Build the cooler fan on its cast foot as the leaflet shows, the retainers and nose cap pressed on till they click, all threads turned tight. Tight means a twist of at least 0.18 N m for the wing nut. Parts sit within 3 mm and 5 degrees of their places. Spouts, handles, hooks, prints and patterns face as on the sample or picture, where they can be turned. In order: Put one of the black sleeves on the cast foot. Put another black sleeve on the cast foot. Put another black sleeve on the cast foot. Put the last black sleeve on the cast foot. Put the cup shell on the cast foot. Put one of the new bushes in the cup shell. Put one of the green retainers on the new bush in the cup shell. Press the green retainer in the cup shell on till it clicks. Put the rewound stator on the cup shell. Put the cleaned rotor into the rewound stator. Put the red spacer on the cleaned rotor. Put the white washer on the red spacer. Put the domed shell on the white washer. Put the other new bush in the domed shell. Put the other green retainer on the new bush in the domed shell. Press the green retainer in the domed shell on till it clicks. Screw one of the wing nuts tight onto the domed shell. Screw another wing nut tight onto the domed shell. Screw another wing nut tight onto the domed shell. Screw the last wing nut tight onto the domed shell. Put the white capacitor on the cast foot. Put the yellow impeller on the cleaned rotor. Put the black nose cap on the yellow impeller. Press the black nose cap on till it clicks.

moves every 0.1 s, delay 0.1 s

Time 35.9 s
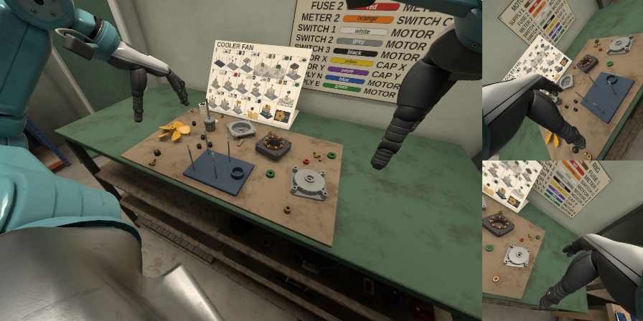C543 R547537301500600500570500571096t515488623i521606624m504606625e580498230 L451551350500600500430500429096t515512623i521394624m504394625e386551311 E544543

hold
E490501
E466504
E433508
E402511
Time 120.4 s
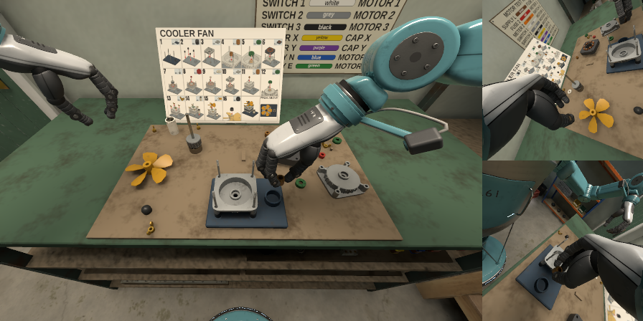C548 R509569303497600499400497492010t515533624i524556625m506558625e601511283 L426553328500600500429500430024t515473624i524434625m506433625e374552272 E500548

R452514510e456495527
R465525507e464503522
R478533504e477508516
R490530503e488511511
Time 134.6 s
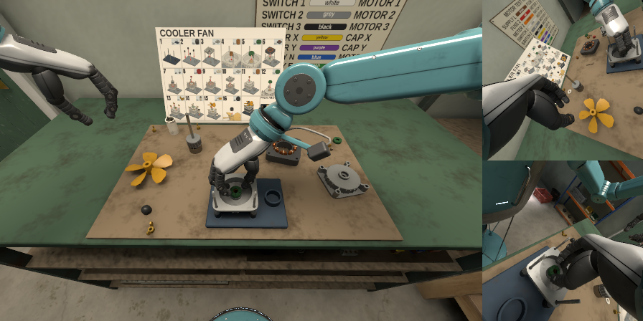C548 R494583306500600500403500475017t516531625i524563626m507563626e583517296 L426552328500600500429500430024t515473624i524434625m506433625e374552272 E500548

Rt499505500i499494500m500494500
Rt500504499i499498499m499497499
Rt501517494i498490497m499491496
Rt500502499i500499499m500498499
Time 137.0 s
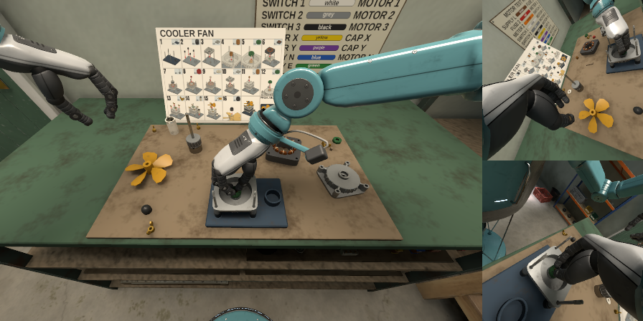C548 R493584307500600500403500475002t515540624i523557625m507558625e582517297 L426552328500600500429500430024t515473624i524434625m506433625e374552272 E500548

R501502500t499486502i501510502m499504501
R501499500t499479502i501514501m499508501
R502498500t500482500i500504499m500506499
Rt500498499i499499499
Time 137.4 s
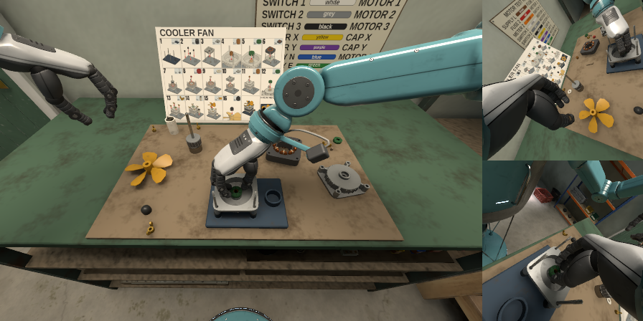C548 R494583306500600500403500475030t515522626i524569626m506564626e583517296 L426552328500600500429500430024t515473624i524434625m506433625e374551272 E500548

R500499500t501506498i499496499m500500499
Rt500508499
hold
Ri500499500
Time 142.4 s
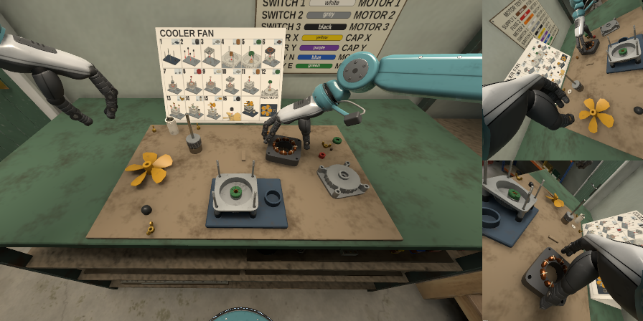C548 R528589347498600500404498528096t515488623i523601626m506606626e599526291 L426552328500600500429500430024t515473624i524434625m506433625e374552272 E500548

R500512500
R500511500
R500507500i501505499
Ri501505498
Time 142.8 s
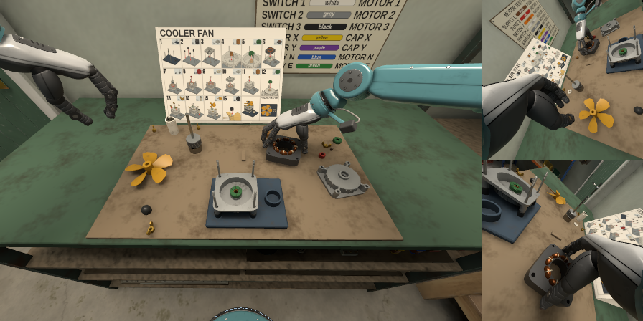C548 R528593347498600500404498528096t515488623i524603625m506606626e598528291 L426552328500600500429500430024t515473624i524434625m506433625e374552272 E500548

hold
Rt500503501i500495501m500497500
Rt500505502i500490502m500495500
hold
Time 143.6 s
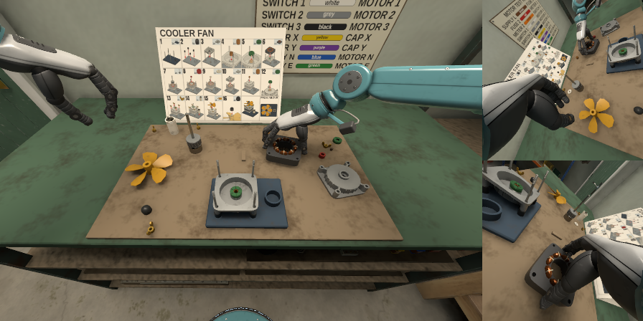C548 R528593347498600500404498528096t515488623i524602626m506600625e599528291 L426552328500600500429500430024t515473624i524434625m506433625e374552272 E500548

Rt500516504i499492502m500493501
Rt501532505i499484503m500486500
Rt501543503i499479503m500479499
Rt502541502
Rt502542502i499477502m500478498
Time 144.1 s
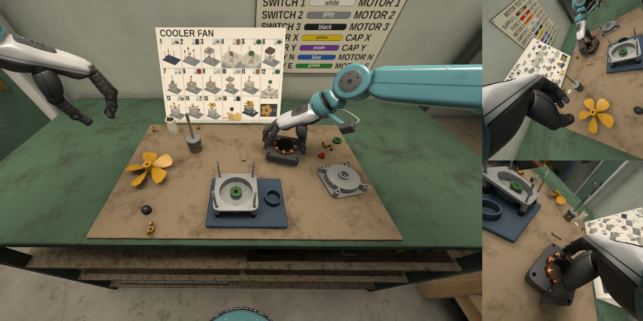C548 R528593347499600500404499528092t515492624i524600626m507599626e598528291 L426552328500600500429500430024t515473624i524434625m506433625e374552272 E500548

hold
Rm499477498
hold
R501501500
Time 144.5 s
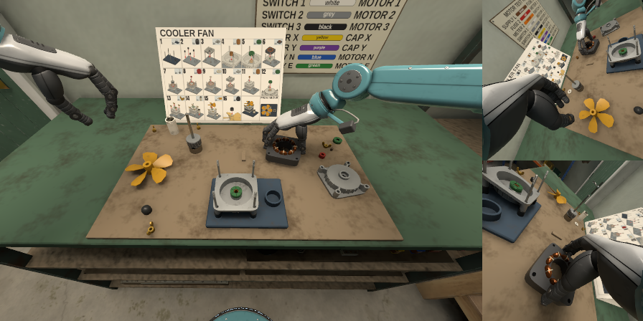C548 R528593347499600500404499528092t515493624i524600626m507599626e598527291 L426552328500600500429500430024t515473624i524434625m506433625e374552272 E500548

Rt500520503i499489502m500488500
Rt499500500i500499500m501500500
Rt500499500i500501500m500501500
Rt500499500i500501500m500501500
Rt500499500i500501500m500501500
Rt500499500i500501500m500502500
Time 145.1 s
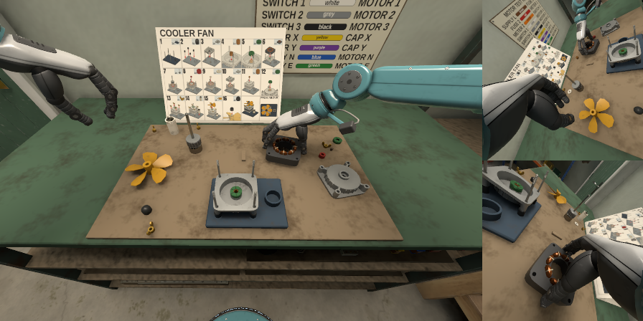C548 R528593347499600500404499528096t515490624i524603625m507601625e598528291 L426552328500600500429500430024t515473624i524434625m506433625e374552272 E500548

Ri500502500m500503501
hold
Rm500501500
hold
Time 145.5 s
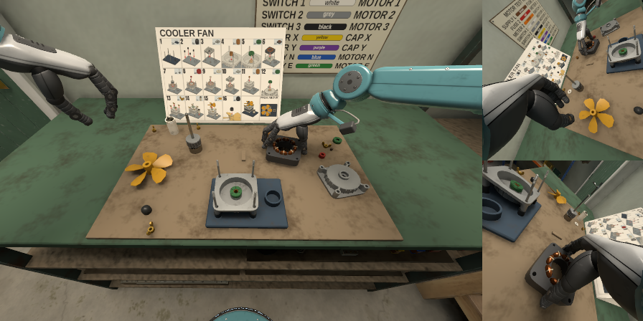C548 R528593347498600500404498528096t515489623i524604625m507604626e599528291 L426552328500600500429500430024t515473624i524434625m506433625e374552272 E500548

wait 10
Rt500501500
Ri500502499
hold
hold
hold
hold
Ri500504499
Rt501502500
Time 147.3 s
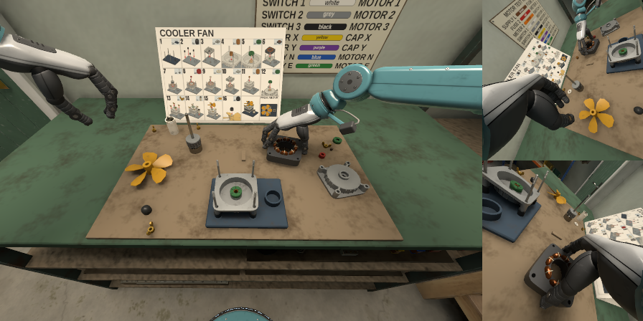C548 R528593347498600500404498528096t515488623i524603625m507604626e599528291 L426552328500600500429500430024t515473624i524434625m506433625e374552272 E500548

Rt501503500
Rt501504501i500501500
Rt500505501
Rt500503500i500499500
Rt500503500
hold
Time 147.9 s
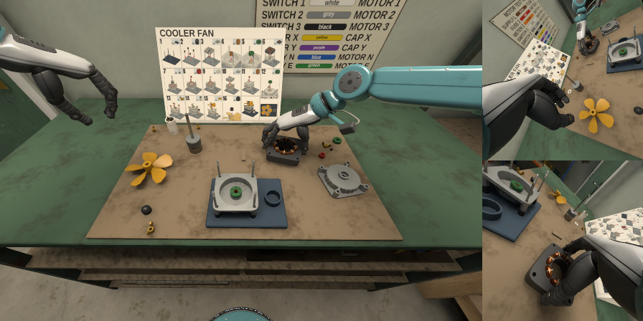C548 R528593347498600500404498528096t516492623i524604625m507604626e599528291 L426552328500600500429500430024t515473624i524434625m506433625e374552272 E500548

hold
Rt500503501
hold
hold
Rt500502500
Rt500501500
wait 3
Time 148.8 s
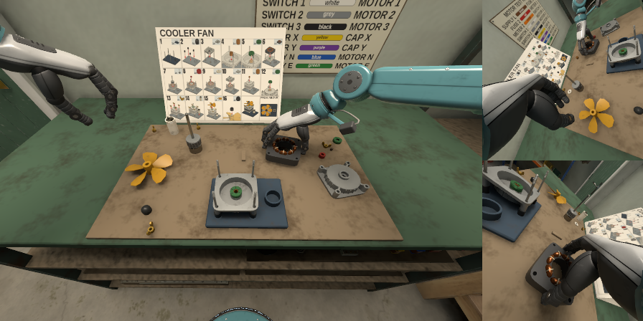C548 R528593347498600500404498528096t516493623i524604624m507604626e599528291 L426552328500600500429500430024t515473624i524434625m506433625e374552272 E500548

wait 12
Ri500499500
Ri500497500
Rt500507503i500495502m499498500
Rt500505502i500497502m499496500
Rt500504501i500498501
Rt500501500i500499500m500501499
Rt500516502i499493502m500494500
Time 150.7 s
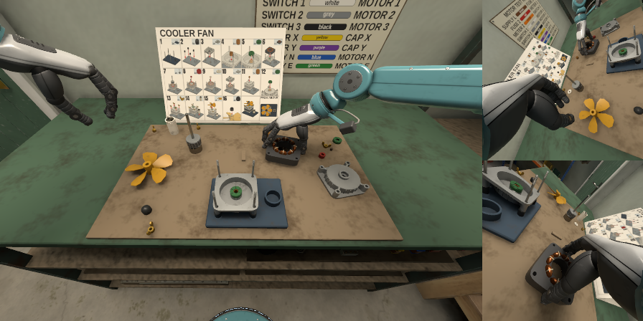C548 R528593347498600500404498528095t515493624i524603625m506602626e599528291 L426552328500600500429500430024t515473624i524434625m506433625e374552272 E500548

Rt501534502i499486503m500486500
Rt502546499i499480504m500480500
Rm500482500
Rt502545499
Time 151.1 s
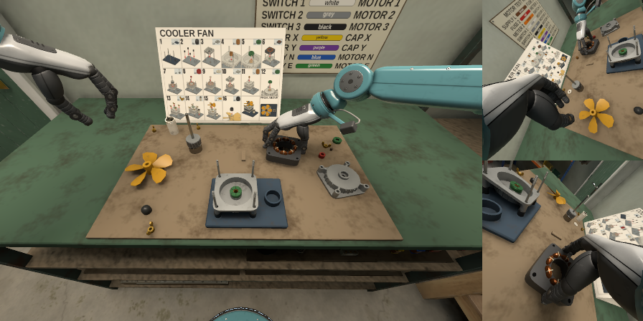C548 R528592347498600500404498528092t515494624i524602626m506600626e599528291 L426552328500600500429500430024t515473624i524434625m506433625e374552272 E500548

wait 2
R499499500
R499496500
R499494500
R499492500
R499492500
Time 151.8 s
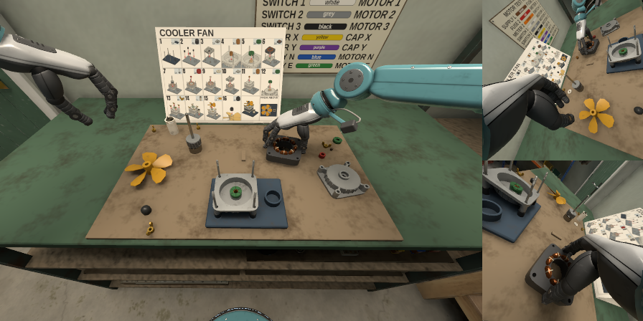C548 R529592347498600500404498528092t515494624i524602626m506600626e599527291 L426552328500600500429500430024t515473624i524434625m506433625e374551271 E500548

hold
hold
hold
Rt504549497i498478503m499478499
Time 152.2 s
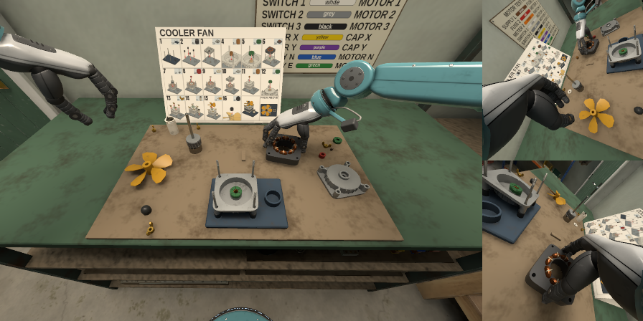C548 R528591347498600500404499528091t515495625i524602626m506600626e599527291 L426552328500600500429500430024t515473624i524434625m506433625e374551271 E500548

Rt505552495i498476503m499476498
Rt505553495
Rt504554495
hold
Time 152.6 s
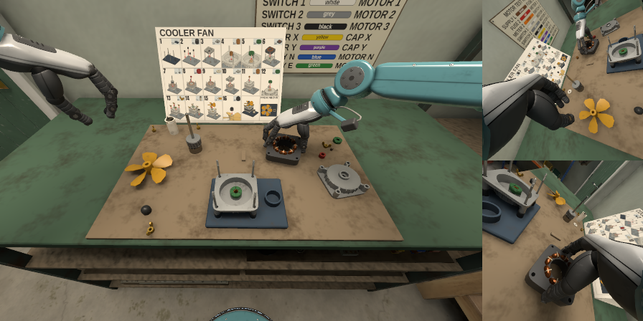C548 R528591347498600500404498528091t516495625i524601626m505600626e599527291 L426552328500600500429500430024t515473624i524434625m506433625e374551271 E500548

hold
R500498500
R500500500
R500501499
R500502499t501541499i499482503m500483499
Rt500514502i500494502m500494500
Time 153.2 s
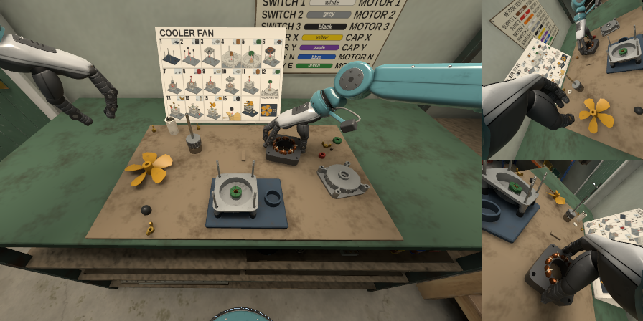C548 R528592348498600500404498528091t516495625i523601626m505600626e599528291 L426552328500600500429500430024t515473624i524434625m506433625e374552272 E500548

Rt500499500i500501500m500501500
Rm500502500
Rt501500500i500502499m500503500
Rt501500500m500503500
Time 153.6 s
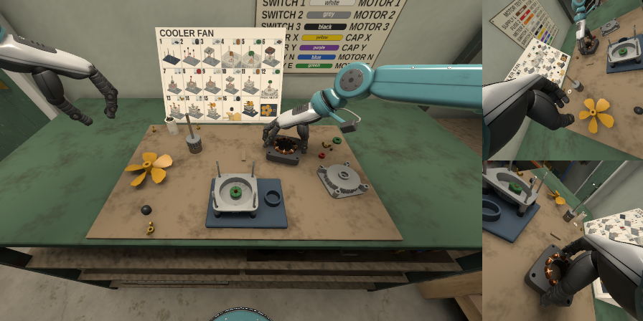C548 R528592348498600500404498528096t516491624i523602625m505602626e599528291 L426552328500600500429500430024t515473624i524434625m506433625e374552272 E500548

Rt501499500m500503500
Ri501502499
hold
Ri501503499
Rt501502500i501504499
hold
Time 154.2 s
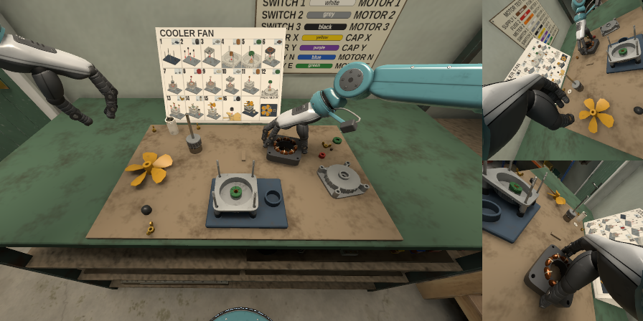C548 R528592347498600500404498528096t516489623i524601626m505605626e599528291 L426552328500600500429500430024t515473624i524434625m506433625e374552272 E500548

Rt501503500i500504499
Ri500501500
Rt500503501i500499500
Rt500504501
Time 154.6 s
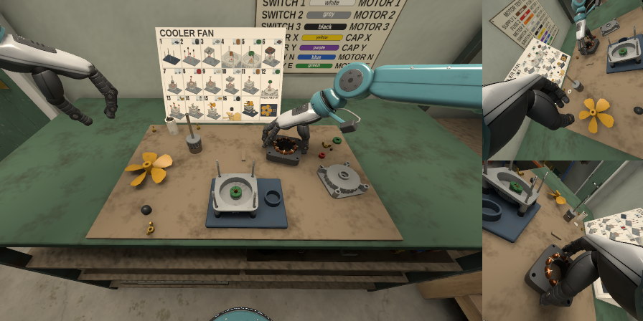C548 R528592347498600500404498528096t517491623i524604625m505605626e599528291 L426552328500600500429500430024t515473624i524434625m506433625e374552272 E500548

Rt500505501
Rt500505501
Rt500505501
R499500500
Rt500505501i499499500
hold
Ri499498501
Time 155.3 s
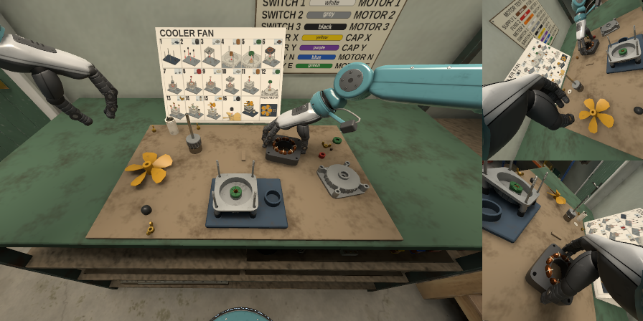C548 R528592347498600500404498528095t516494624i523604624m505605626e599528291 L426552328500600500429500430024t515473624i524434625m506433625e374552272 E500548

Rt501505501i500498500
hold
hold
Rt501505501i500494502
Ri500491503
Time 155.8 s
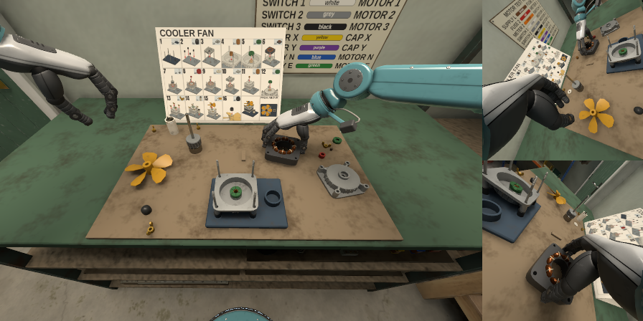C548 R528592347498600500404498528094t517495624i524604624m505605626e599528291 L426552328500600500429500430024t515473624i524434625m506433625e374552272 E500548

Ri499488503
Ri499486503
Ri499486503
Ri499484503
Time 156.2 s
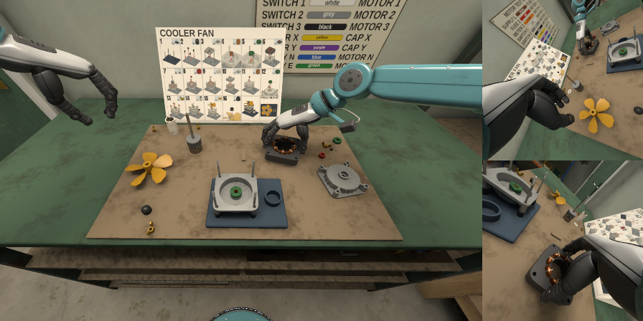C548 R528592347498600500404498528094t517494624i524601625m505605626e599528291 L426552328500600500429500430024t515473624i524434625m506433625e374552272 E500548

Rt500506501
Rt500506501i499486502
Rt500506501
hold
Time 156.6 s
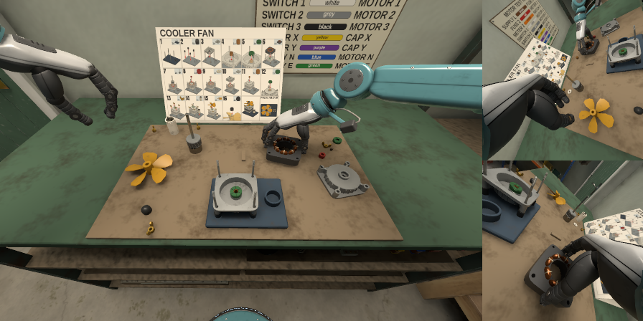C548 R528592347498600500404498528096t517490623i523597626m505605626e599528291 L426552328500600500429500430024t515473624i524434625m506433625e374552272 E500548

Rt500507501i499488502
hold
Rt500506501
hold
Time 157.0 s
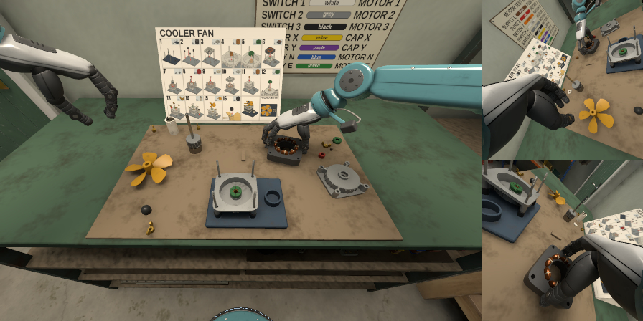C548 R528592347498600500404498528096t517490623i523597627m505605626e599528291 L426552328500600500429500430024t515473624i524434625m506433625e374552272 E500548

Ri499489501
Rt500506501
hold
Ri500489502
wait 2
Rt499506501
Ri499490501
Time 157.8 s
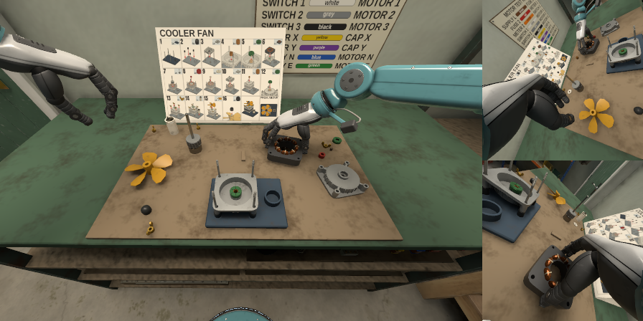C548 R529592347498600500404498528096t516489623i523596627m505605626e599528291 L426552328500600500429500430024t515473624i524434625m506433625e374552272 E500548

hold
Ri499490501
Ri500489502
hold
Rt500506501
Ri499490501
Ri499491501
Ri499491501
hold
Ri500491501
hold
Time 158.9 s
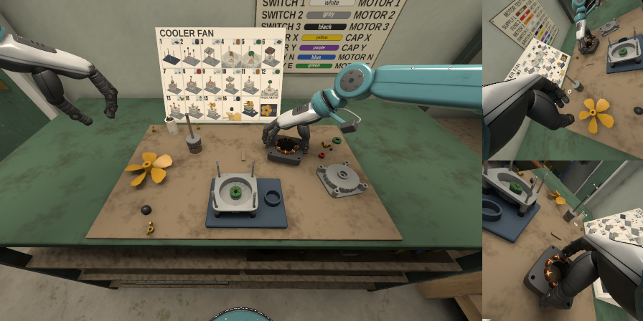C548 R529592347498600500404498528096t516489623i524596626m505605626e599528291 L426552328500600500429500430024t515473624i524434625m506433625e374552272 E500548

Rt501506501
hold
hold
Ri499491501
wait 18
Rt500505500
hold
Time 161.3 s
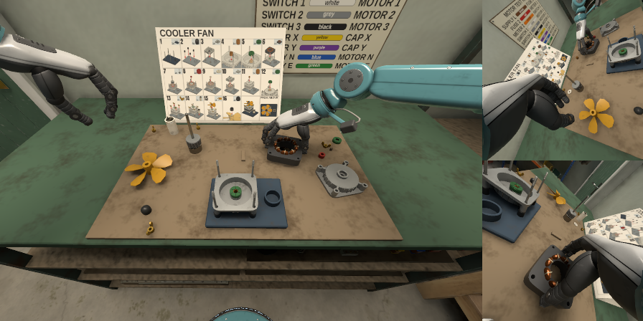C548 R528592347498600500404498528096t516490623i523596626m505605626e599528291 L426552328500600500429500430024t515473624i524434625m506433625e374552272 E500548

hold
Rt499506501
Rt500506501
Rt500507501
Rt500508502
hold
Rt501508502
Rt501509502
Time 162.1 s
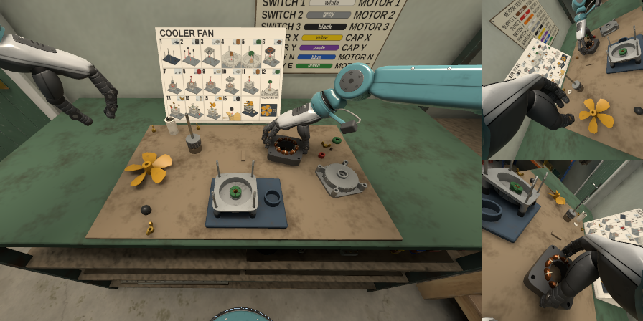C548 R528592347498600500404498528096t516489623i523595626m505605626e599528291 L426552328500600500429500430024t515473624i524434625m506433625e374552272 E500548

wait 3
Rt501508501
hold
Rt501507501
Rt501506501
hold
hold
Rt501505500
hold
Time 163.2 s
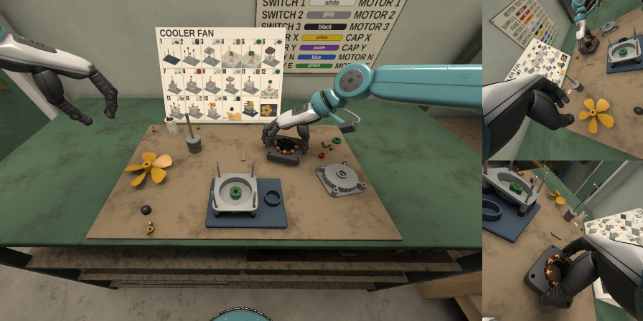C548 R528592347498600500404498528096t517490623i523597626m505605626e599528291 L426552328500600500429500430024t515473624i524434625m506433625e374552272 E500548

hold
Rt501505501
hold
Rt501506501
Rt501507502
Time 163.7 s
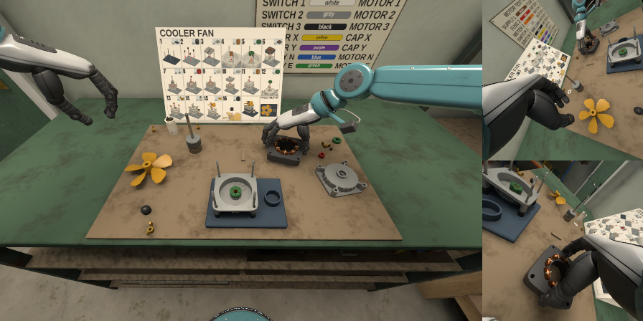C548 R528592347498600500404498528096t518489623i523595626m505605626e599528291 L426552328500600500429500430024t515473624i524434625m506433625e374552272 E500548

hold
R500500500t500508502
R500502499
R501503499t498509503i500496501m501499499
Rt497508502i501502500m501497499
Rt498507502i501503500m501496500
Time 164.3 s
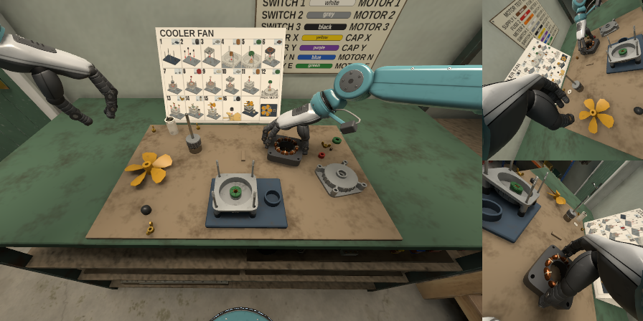C548 R529592347498600500404498528096t517489623i523597626m506603625e599528291 L426552328500600500429500430024t515473624i524434625m506433625e374552272 E500548

Rt498505501i501502499m500495500
Ri500501500m500495500
Ri500501500m500495500
Rt500512502i500496501m500497500
Rt501529503i499486502m500489500
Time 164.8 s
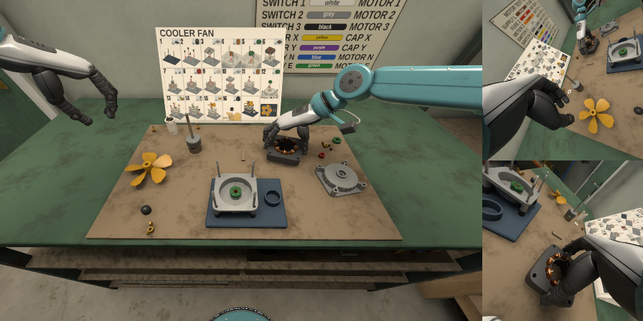C548 R529593347498600500404498528093t515492624i524601626m506600625e599528291 L426552328500600500429500430024t515473624i524434625m506433625e374552272 E500548

Rt502545500i499478502m500480499
Rt502548499i498477503m500477499
Rt502547498i498476502
Rm499476499
hold
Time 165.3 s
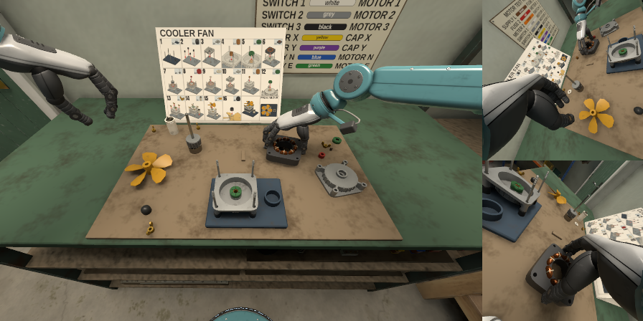C548 R528593347499600500404499528090t515495624i524600625m506600625e599528291 L426552328500600500429500430024t515473624i524434625m506433625e374552272 E500548

hold
R501498500
R501495500
R501491500
R500489500
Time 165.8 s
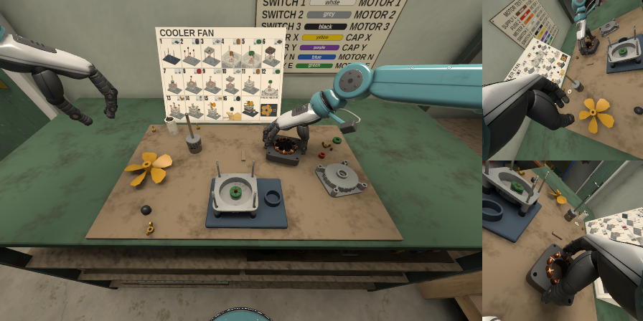C548 R529592347499600500404499528090t515495624i523600625m506600625e599527291 L426552328500600500429500430024t515473624i524434625m506433625e374551271 E500548

R499489500
hold
R500491501
Re499494499
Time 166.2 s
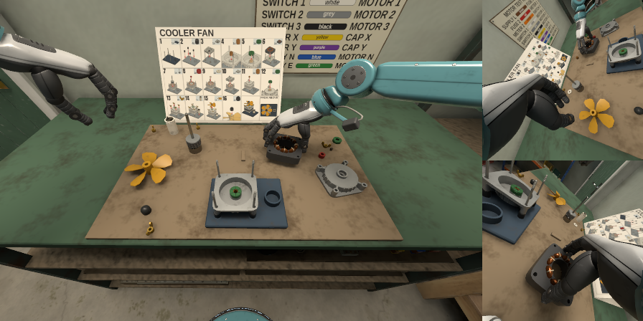C548 R529590347499600500404499528090t516495624i523600625m506600625e599527290 L426552328500600500429500430024t515473624i524434625m506433625e374551271 E500548

hold
R499496499
hold
hold
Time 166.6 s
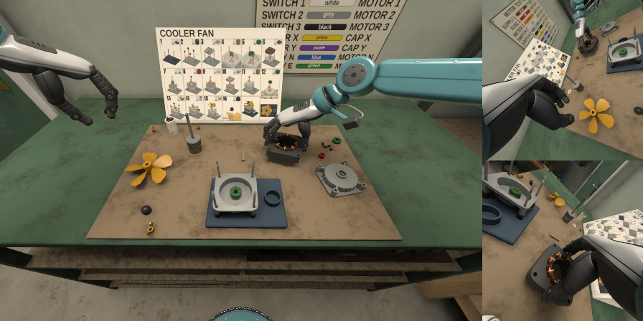C548 R529590347498600500404498528090t516495624i523600625m506600625e599526290 L426553328500600500429500430024t515473624i524434625m506433625e374552271 E500548

R500492499
R500487499
R500477500
R499467500
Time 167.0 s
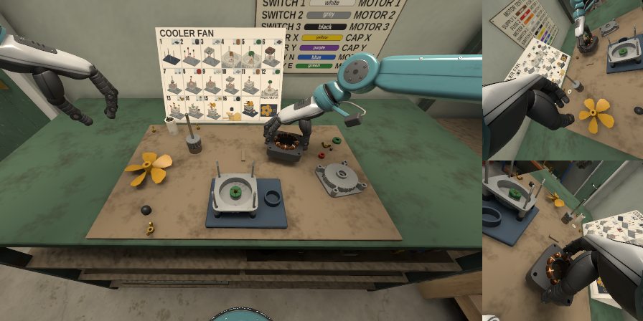C548 R529586347498600500404499528090t516495624i523600625m506600626e599525290 L426553328500600500429500430024t515473624i524434625m506433625e374552271 E500548

R498455498e499480495
R495448494500499500500e497477494
R486450484500497500500e496476493
R476458472500495500500t500546498i500475502m500476498e496478493
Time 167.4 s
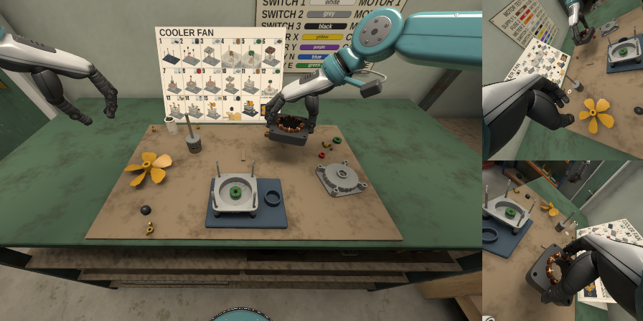C548 R526567344498600500404498526090t516495624i523600625m506600626e598516287 L426552328500600500429500430024t515473624i524434625m506433625e374551271 E500548

R469473462500492500500e495482495
R466482459500492500500e492483497
R464489457500492500500e491483497
R463491457500492500500e488484499
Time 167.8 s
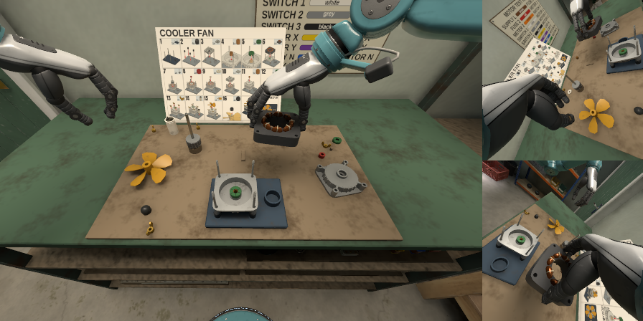C548 R512560328499600500401499516090t515494624i524600626m507600625e595509286 L426552328500600500429500430024t515473624i524434625m506433625e374552271 E500548

R464491457500491500500e486486501
R465492458500491501500e483487502
R468499462500492501500e483489503
R473507468500494500500t502545498i498475502e483492504
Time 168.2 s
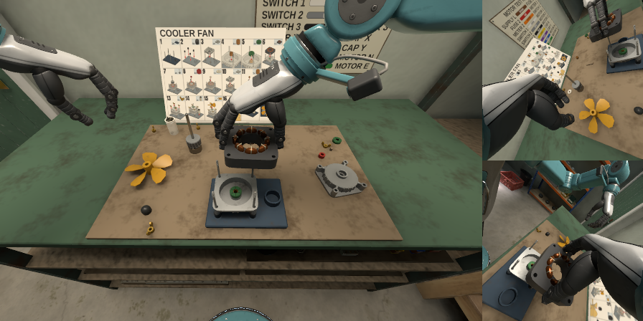C548 R498559311499600500400499503090t515494624i524600626m507600625e589504286 L426553328500600500429500430024t515473624i524434625m506433625e374552272 E500548

R484512481500496500500e489497504
R494513492e494502504
R499507499e499504503
Re500500500
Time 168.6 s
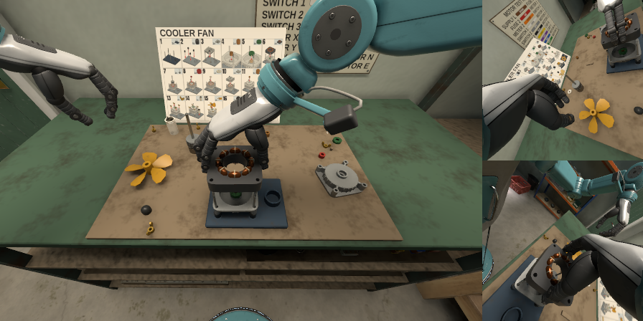C548 R494565306499600500400499500090t515494624i524600626m506599625e586504288 L426553328500600500429500430024t515473624i524434625m506433625e374552271 E500548

hold
hold
Rt503545498
hold
hold
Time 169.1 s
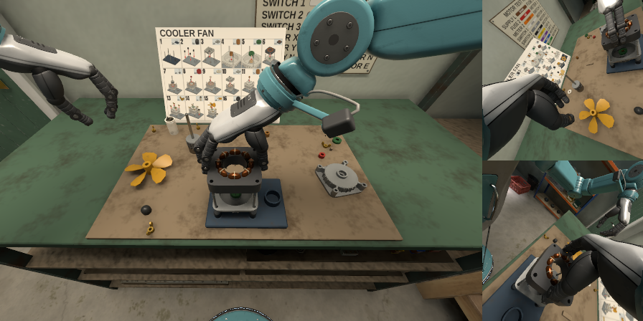C548 R494565306499600500400499500090t515494624i524600626m506599625e586503288 L426553328500600500429500430024t515473624i524434625m506433625e374552271 E500548

hold
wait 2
R501496499
hold
hold
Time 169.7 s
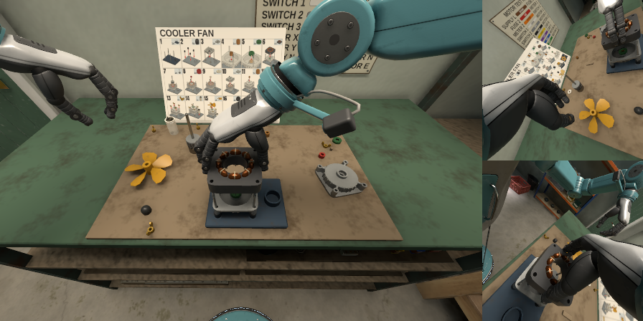C548 R494565306499600500400499500090t516494624i524600626m506599625e586503288 L426553328500600500429500430024t515473624i524434625m506433625e374552271 E500548

hold
R499499499502500500500
R498501499503500499500
R498503499
R499502500
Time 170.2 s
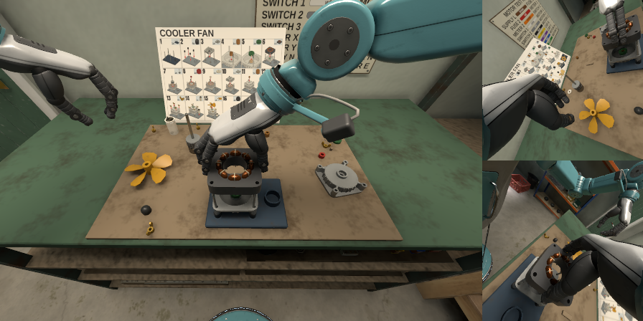C548 R493566306499600502400499500090t516494624i524600626m506599626e585503288 L426553328500600500429500430024t515473624i524434625m506433625e374552272 E500548

R500502499
R500501499
hold
hold
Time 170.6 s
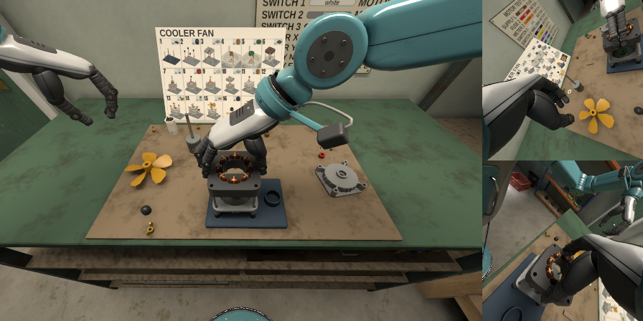C548 R493568306499600503400500500090t516494624i524600626m506599625e585503288 L426553328500600500429500430024t515473624i524434625m506433625e374552272 E500548

hold
R500504499
R500512500
R500518500
